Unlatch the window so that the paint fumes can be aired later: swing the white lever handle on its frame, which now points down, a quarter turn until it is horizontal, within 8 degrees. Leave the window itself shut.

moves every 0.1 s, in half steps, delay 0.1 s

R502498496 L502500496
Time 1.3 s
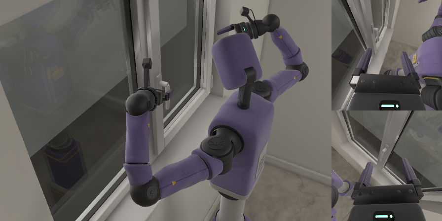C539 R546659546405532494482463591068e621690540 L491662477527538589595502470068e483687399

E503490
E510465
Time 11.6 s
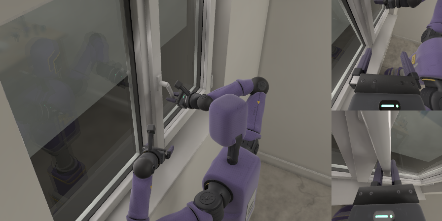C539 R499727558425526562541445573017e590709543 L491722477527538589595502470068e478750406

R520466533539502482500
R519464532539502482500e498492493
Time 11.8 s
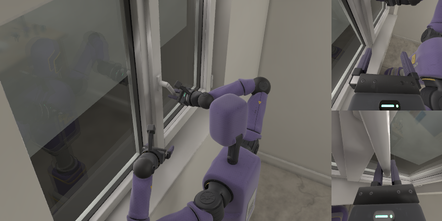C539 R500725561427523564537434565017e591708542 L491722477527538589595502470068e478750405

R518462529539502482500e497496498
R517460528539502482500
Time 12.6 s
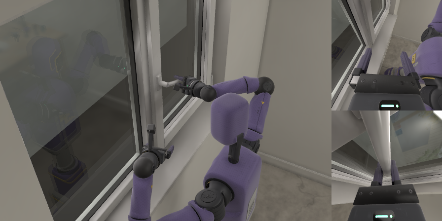C539 R505712568432510573512404524017e593707540 L491722477527538589595502470068e479750405

R504450508540500483500e496498499
R502454504536500485500e498496496
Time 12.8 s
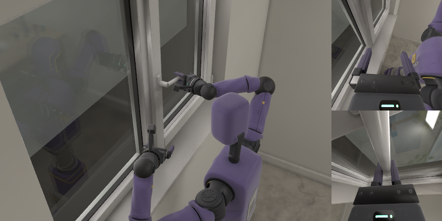C539 R505709569433506574504401512017e593707540 L491722477527538589595502470068e479750405

R500460503531500488500e496498499 L503500500
R499470502520498493500
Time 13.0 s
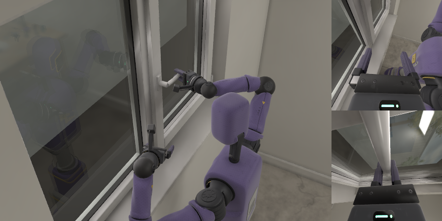C539 R505706570433502574498400502017e593707540 L491722477527538589595502470068e479750405

hold
hold
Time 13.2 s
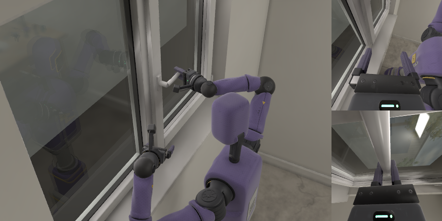C539 R505704570433501574496400498017e593707540 L491722477527538589595502470068e479750405

hold
R499490502502500504521
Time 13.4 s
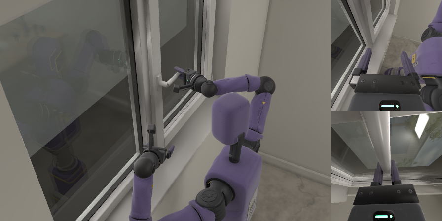C539 R505704570433501574496400498017e593707540 L491722477527538589595502470068e479750405

R499496502497500508529
hold
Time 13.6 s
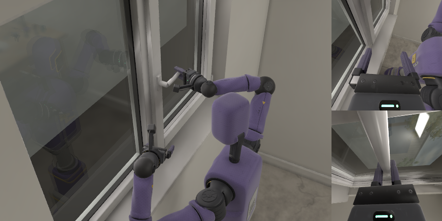C539 R505704570433501575499400500018e592707540 L491722477527538589595502470068e479750405

hold
hold
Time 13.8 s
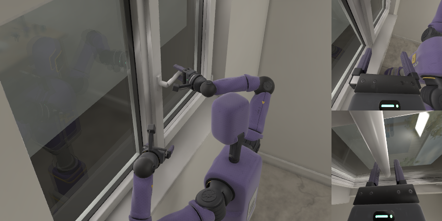C539 R504704570433500574499400500046e592707540 L491722477527538589595502470068e479750405

hold
hold
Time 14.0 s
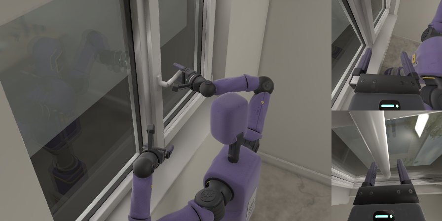C539 R504704570433500574499400499046e593707540 L491722477527538589595502470068e479750404

R508498496500500500522
R516500485
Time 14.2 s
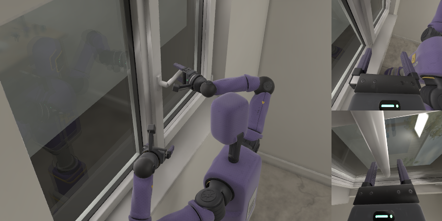C539 R505704570433500574499400499046e593707540 L491722477527538589595502470068e479750404

R529500472
R544498455
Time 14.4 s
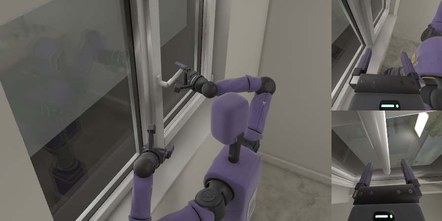C539 R508704567433500574499400499068e595708539 L491722477527538589595502470068e479750404

R555498444499500502500
R560498440
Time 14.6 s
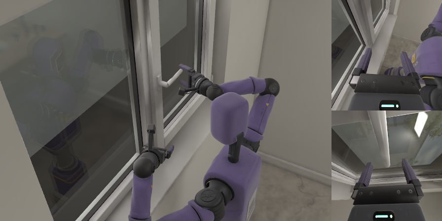C539 R513704561433500574500400499068e600709537 L491722477527538588595502470068e479750404

R559498442
R548500453
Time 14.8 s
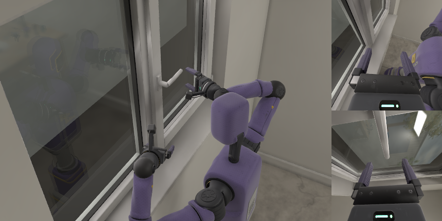C539 R520704554433499574500400499068e605711535 L491722477527538589595502470068e479750404

R534500465
R519500482
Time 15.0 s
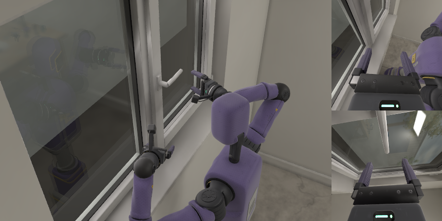C539 R523704550433500574500400499068e607711533 L491722477527538589595502470068e479750405

hold
hold
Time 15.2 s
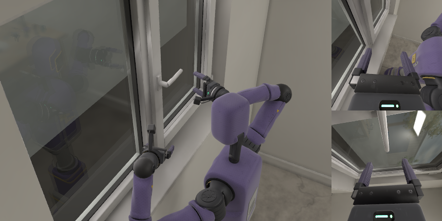C539 R524704549433500574500400499068e608712533 L491722477527538589595502470068e479750405

R504498498
hold
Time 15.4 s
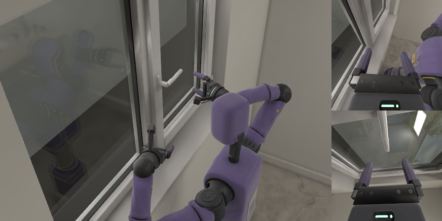C539 R524704549433500574500400500068e608712533 L491722477527538589595502470068e479750405

hold
hold
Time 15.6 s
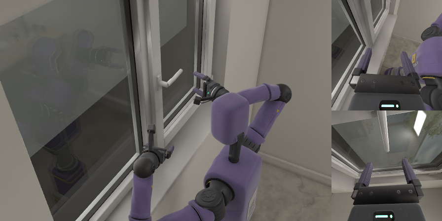C539 R524704549433500574500400500068e608712533 L491722477527538589595502470068e479750404

hold
hold
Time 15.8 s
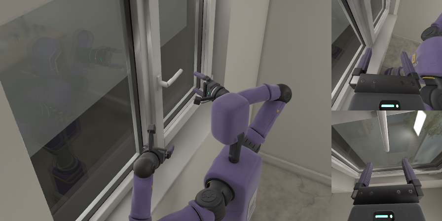C539 R524704549433500574500400500068e608712533 L491722477527538589595502470068e479750404

hold
hold
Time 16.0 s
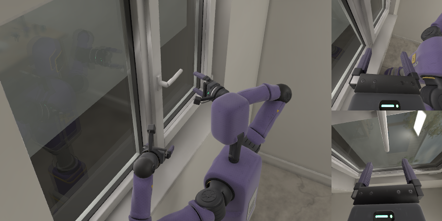C539 R524704549433500574500400500068e608712533 L491722477527538589595502470068e479750405

hold
hold
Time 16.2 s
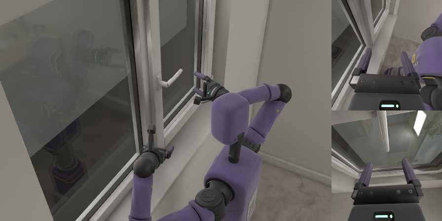C539 R524704549433500574500400500068e608712533 L491722477527538589595502470068e479750405

hold
hold
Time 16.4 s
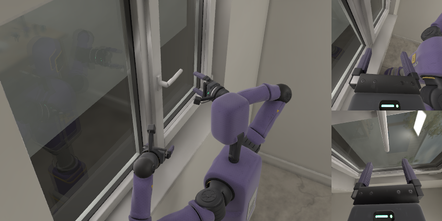C539 R524704549433500574500400500068e608712533 L491722477527538589595502470068e479750404

done
